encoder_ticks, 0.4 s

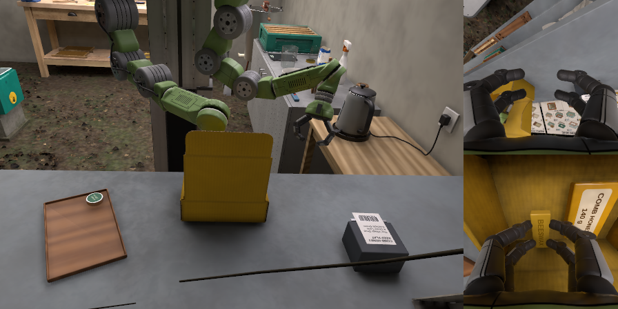R joints -37 18 58 20 31 -110 -16, 536 125 49, 13 -1 -99, 2 100 0, 24, tips 19 -20 146, 18 20 146, -18 17 146, -18 -16 145. L joints 66 -28 80 64 98 -154 -106, 341 470 127, 43 -25 -87, 50 86 0, 46, tips 18 31 130, 18 -31 131, -18 -31 131, -18 31 131. Torso joints 722. Base. Camera 1275 99 674, -84 9 -54, 7 100 6
1622,2254,2707,2275,2398,796,1867,24,19,-20,146,18,20,146,-18,17,146,-18,-16,145,2796,1727,2962,2775,3166,300,838,46,18,31,130,18,-31,131,-18,-31,131,-18,31,131,722,0,0,2048

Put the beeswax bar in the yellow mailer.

1623,2251,2671,2285,2371,844,1845,9,19,-3,139,18,-5,135,-18,0,139,-18,0,139,2795,1728,2962,2774,3166,300,838,45,18,31,130,18,-31,131,-18,-32,131,-18,31,131,722,0,0,2048
